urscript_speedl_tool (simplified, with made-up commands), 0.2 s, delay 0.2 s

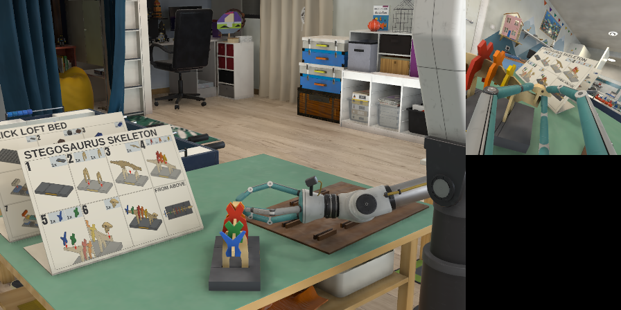R 13 509 1352, -100 0 7, 7 12 99, 23, tips 0 -30 199, 11 7 201, -8 7 200. Base. Camera 1377, 0 27 96, 100 1 0

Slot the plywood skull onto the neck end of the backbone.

speedl(in_tool([-0.013, 0.004, -0.002, 0.00, 0.00, 0.00]), a=5)
rq_move(242)
set_thumb([0.000, -0.072, 0.024])
set_index([0.047, 0.026, 0.018])
set_middle([-0.061, 0.016, 0.025])
set_base([0.000, 0.000, 0.00])
